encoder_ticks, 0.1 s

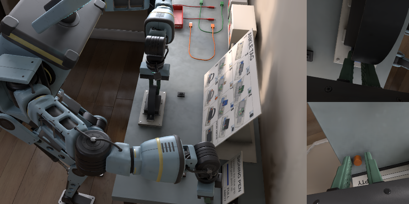R joints 121 39 -100 57 93 -74 19, 679 -368 17, 14 0 -99, 0 100 0, 25. L joints 119 25 -91 114 87 -81 3, 426 32 38, 2 -14 -99, -100 -7 -1, 14. Torso joints 353. Base. Camera 616 -924 1054, -13 66 -74, 98 20 0
3426,2487,916,2700,3103,1201,2264,25,3400,2335,1009,3343,3034,1130,2077,14,353,0,0,2048

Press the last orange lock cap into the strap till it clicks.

3426,2485,916,2695,3103,1201,2261,0,3392,2332,1000,3338,3025,1134,2076,0,352,0,0,2048
